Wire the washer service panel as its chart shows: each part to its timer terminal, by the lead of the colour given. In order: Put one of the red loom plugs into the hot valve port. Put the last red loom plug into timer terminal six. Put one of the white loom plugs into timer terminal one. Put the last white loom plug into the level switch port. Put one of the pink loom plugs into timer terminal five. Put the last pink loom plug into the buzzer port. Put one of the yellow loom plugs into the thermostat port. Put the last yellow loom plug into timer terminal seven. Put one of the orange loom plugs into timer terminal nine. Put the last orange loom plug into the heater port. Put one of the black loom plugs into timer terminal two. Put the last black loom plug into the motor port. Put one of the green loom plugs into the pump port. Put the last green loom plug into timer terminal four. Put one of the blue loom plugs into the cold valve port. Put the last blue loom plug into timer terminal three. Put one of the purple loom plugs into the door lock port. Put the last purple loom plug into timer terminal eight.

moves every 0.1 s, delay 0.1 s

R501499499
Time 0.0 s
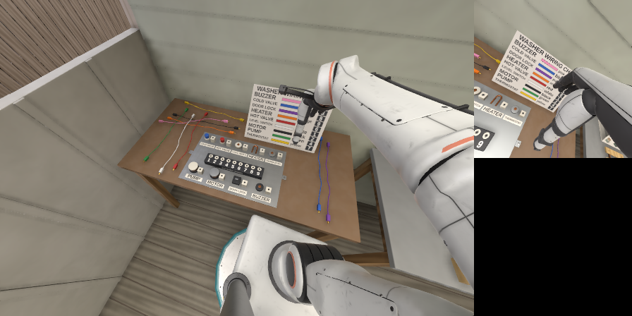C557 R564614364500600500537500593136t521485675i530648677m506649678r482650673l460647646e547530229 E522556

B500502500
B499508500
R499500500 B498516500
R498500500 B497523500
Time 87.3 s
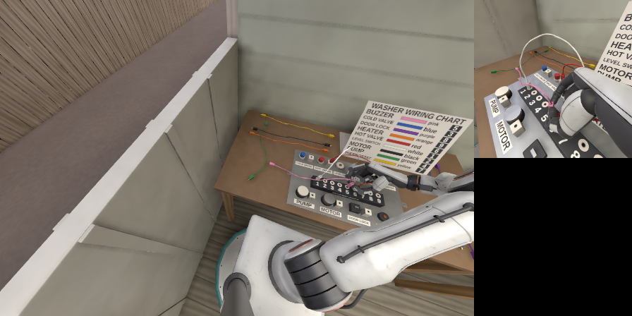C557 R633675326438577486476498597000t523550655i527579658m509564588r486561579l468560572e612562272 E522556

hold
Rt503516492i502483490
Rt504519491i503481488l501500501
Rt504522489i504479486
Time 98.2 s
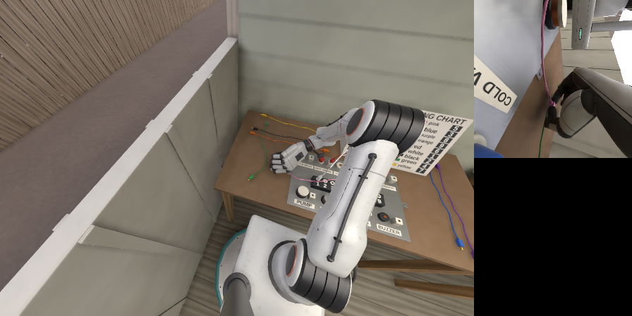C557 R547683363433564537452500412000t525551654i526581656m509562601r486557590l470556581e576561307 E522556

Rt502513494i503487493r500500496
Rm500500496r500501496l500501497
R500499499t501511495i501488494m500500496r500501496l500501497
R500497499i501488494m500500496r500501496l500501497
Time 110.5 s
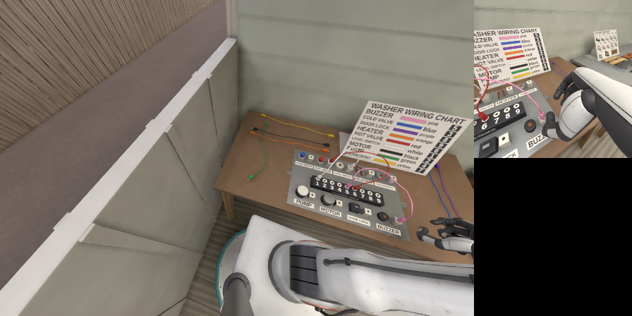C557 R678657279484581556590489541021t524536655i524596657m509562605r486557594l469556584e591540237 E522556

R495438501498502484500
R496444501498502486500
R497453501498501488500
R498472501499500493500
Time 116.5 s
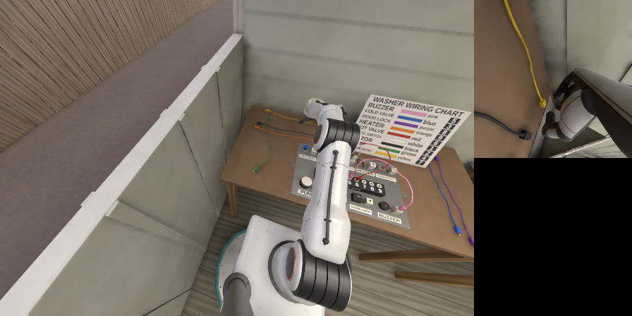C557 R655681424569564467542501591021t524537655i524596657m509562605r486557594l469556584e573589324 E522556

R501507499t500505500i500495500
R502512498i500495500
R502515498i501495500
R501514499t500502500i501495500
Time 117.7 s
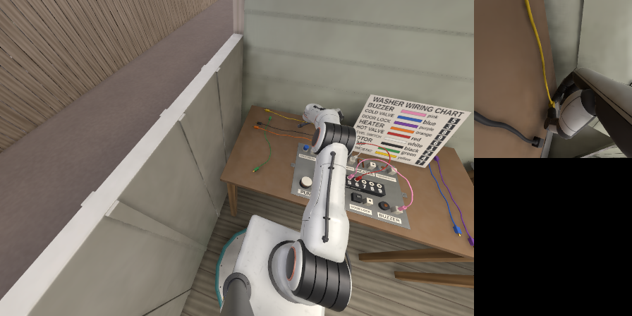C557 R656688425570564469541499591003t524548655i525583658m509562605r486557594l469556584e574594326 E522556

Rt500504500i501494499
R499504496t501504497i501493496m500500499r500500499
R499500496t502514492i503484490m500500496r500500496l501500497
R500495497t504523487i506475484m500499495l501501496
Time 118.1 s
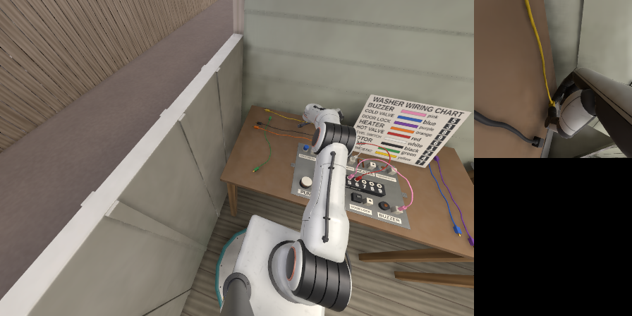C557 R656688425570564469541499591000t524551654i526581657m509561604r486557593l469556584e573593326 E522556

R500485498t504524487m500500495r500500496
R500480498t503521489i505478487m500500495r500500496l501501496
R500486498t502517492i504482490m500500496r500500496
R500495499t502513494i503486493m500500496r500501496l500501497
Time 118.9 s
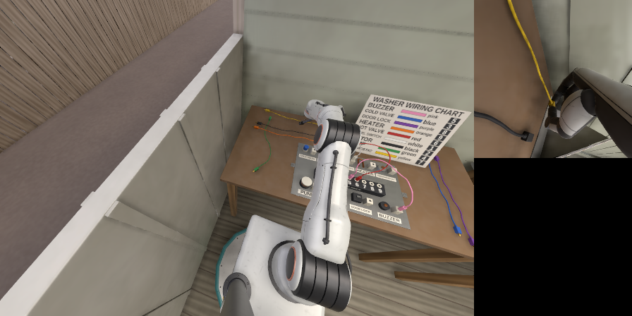C557 R656682424570564468541500591000t524551654i526580657m509561592r486558582l469559575e573589324 E522556

R501499498t502511495m500502498r500502498l500501498
R501499497
hold
Rm500501499r499502499
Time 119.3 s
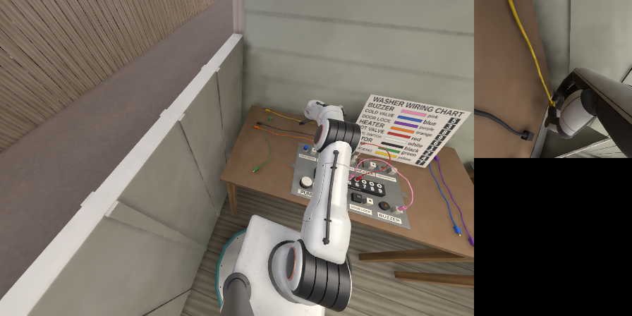C557 R656682424570564468541500591000t524551654i526580657m509563590r486560580l469560573e573589324 E522556

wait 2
E490500
E465500
E437500
E421500
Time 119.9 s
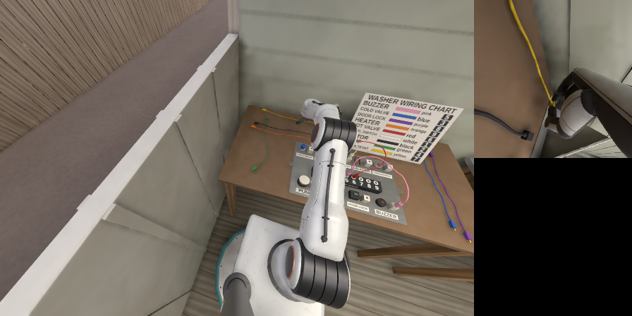C557 R647682431571564472537500593000t524551654i526580657m509564589r486561579l469560572e569589327 E519556

E427500
E452500
hold
hold
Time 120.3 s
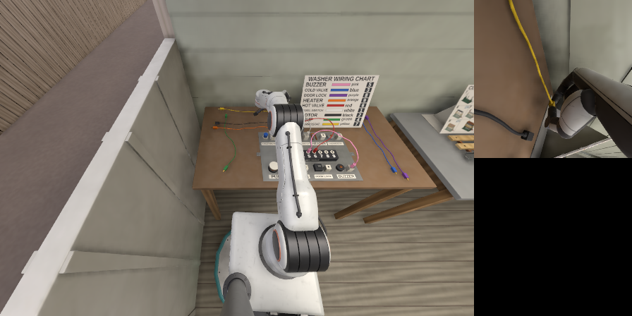C557 R586682463576564492510500600000t524551654i526580657m509564589r486561579l469560572e539589342 E503556

hold
hold
hold
hold
R492486496
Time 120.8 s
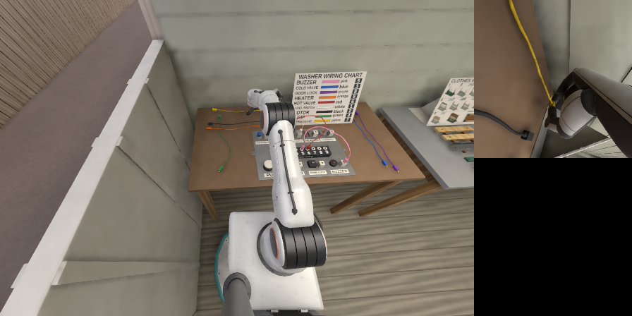C557 R573682468577564496504500600000t524551654i526580657m509564589r486561579l469560572e533589344 E500556

R483472492501499501500
R472465492502498502500t502513494i503487493
R464468492502498502500t502516492i503484491
R455470494503497502500t503518491i504482489
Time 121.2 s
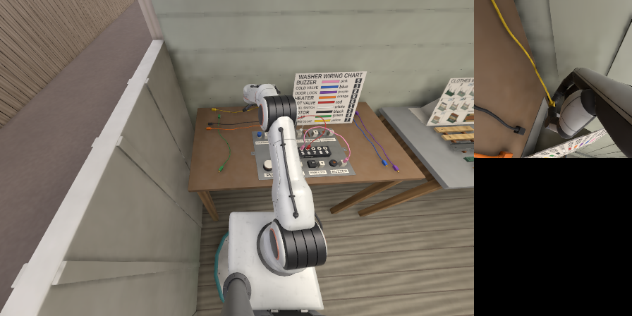C557 R566673466576565499503498600000t524551654i526580657m509564589r486561579l469560572e531580341 E500556

R447470494504497503500t503521489i504479487
R445471493504497503500t503523487i505477485
R445472492504497503500t504526485i506475483
R445471491505497504500t504525486
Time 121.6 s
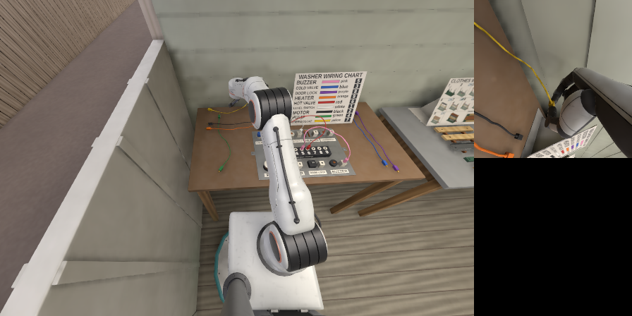C557 R541659463573568508497491600000t524551654i527580657m509564589r486561579l469560572e523571334 E500556

R447470490505497505500
R449466491505498505500
R452463491506498506500
R456457492508499507500
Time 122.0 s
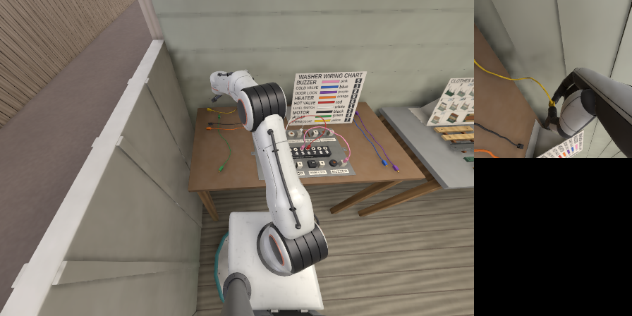C557 R518645460568572517494482598000t524551654i526581657m509564589r486561579l469560572e516564327 E500556

R462452492508500507500
R469447493509501508500
R475444494510502509500
R480440495510502510500
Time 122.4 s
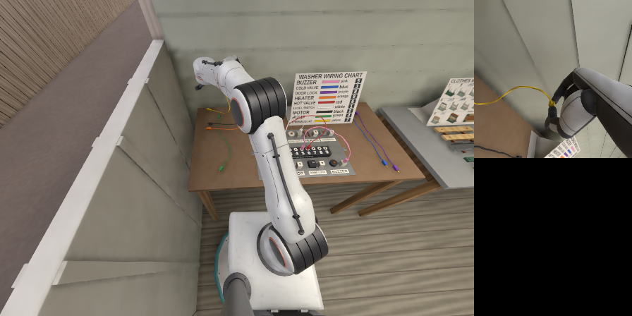C557 R502627458561575526496470595000t524551654i526581657m509564589r486561579l469560572e512556319 E500556

R486439495510503510500t504524487i505476485
R492438496511504510500t503520490i504480488m500501498r500501498l500500499
R496438496511504511500t503516492i503483490m500501497r500501497l500501498
R499437497512505511500t503512494i502486492m500501498r500501498
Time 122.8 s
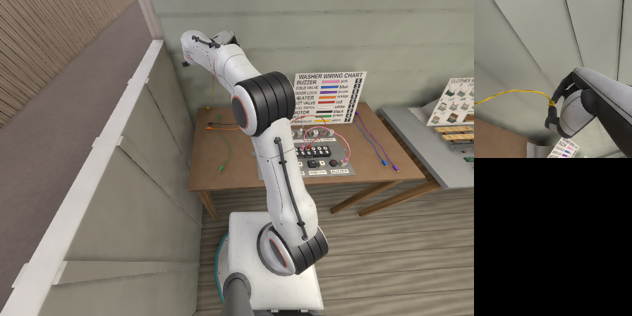C557 R494597457549579538507453588000t524551654i527580657m509565587r486561578l468560572e513550312 E500556

R501436497512505512500i503487493m500500501l501500500
R503437496512505512500r500500501l501499501
R507437495512505512500
R510438493512506512500t502514493i502485491m500499501
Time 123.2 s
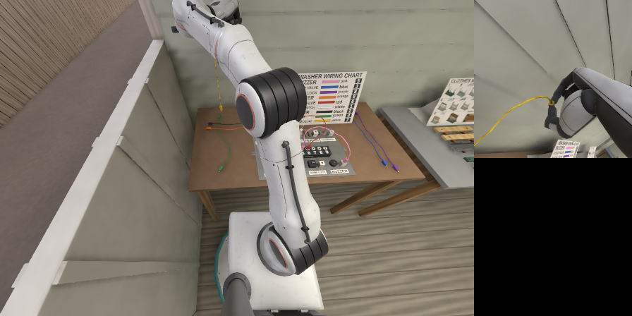C557 R494570457537579549523441577000t525551654i527580657m509565588r486562578l468560571e515546307 E500556

R514439491512506512500t503517492i503483490r499500501
R521442488511506512500t503520490i504481488
R528446484510507512500t504522488i502478486
R536451480509508511500t504524486i500476484
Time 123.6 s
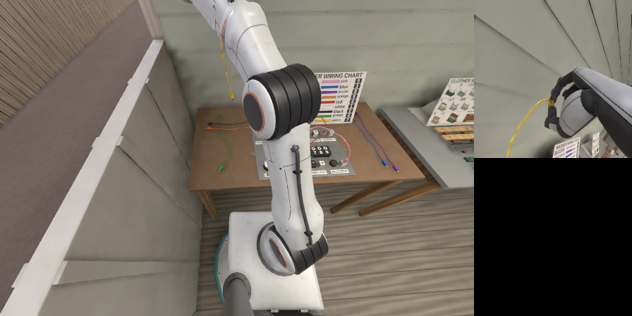C557 R500543453527576559542435564000t524551654i528580657m509564588r485561579l468560572e518542303 E500556

R541457476508509510500t505526485i505475483
R547467473507510510500
R551476472505510509500
R554484471503511508500
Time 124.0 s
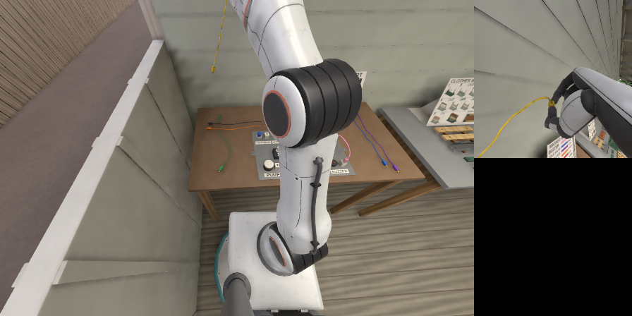C557 R515528445524573564558437551000t524551654i526580657m509564588r485561579l468560572e525536294 E500556

R555490470503511508500
R556495469502512507500
R556497468502513507500
R555499469502514507500
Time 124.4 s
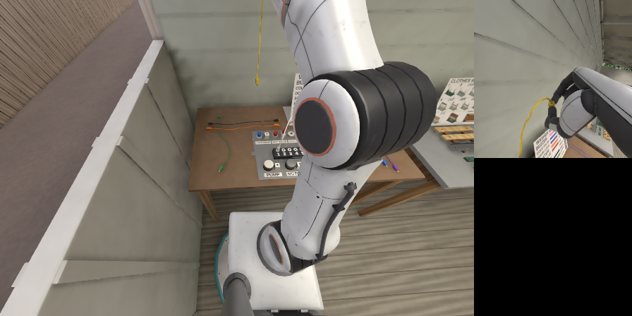C557 R539523433525573564573442537000t524551654i526580657m509564588r485561579l468560572e533532282 E500556

R556500469502514507500
R555501470503514507500
R555501469504515507500
R554500470504516507500
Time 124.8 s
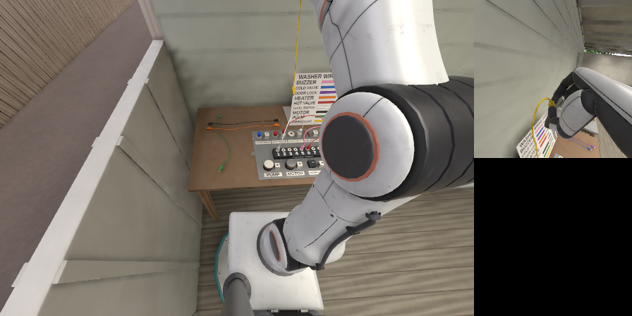C557 R567522418529572563586451516000t524551654i526580657m509564588r485561579l468560572e538529273 E500556

R554500470504516506500
R554501470504516506500
R554501470505517506500
R554501471505518505500
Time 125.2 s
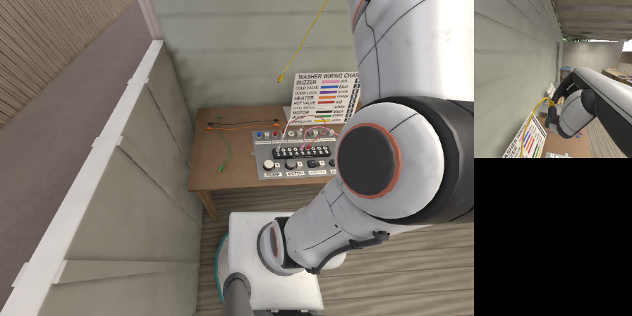C557 R591522405536570561592461492000t524551654i526580657m509564588r485561579l468560572e540529267 E500556

R554501471505518505500
R554501471506518505500
R554501471506518504500
R554501471506519504500
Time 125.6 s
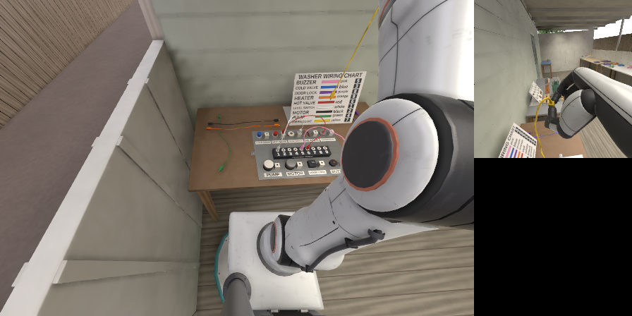C557 R615522392545568558589471465000t524551654i526580657m509564588r485561579l468560572e541529266 E500556

R554501471507519503500
R554501471507519503500
R553501472507519503500
R554503472508519502500
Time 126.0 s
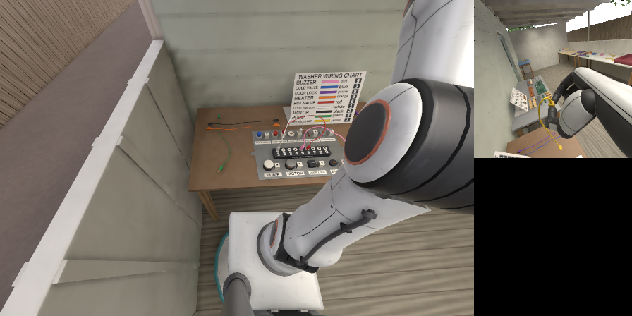C557 R636522380554565553579480443000t524551654i526580657m509564588r485561579l468560572e543529271 E500556

R553505472507519501500
R553508472506519501500
R552514474506518502500
R550522475505517502500
